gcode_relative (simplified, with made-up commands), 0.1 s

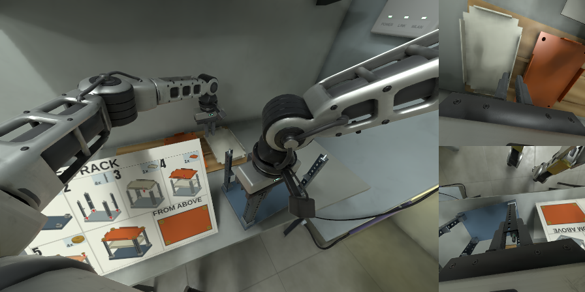R 302 -30 186, 1 0 -100, -64 77 0, 23. L 595 175 108, 0 0 -100, -59 81 0, 16. Base. Camera 120 19 510, 70 17 -69, 23 -97 0

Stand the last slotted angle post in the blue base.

T1 G91 G1 X0.0 Y0.0 Z0.0 A0.0 B0.0 C0.0 S44.3
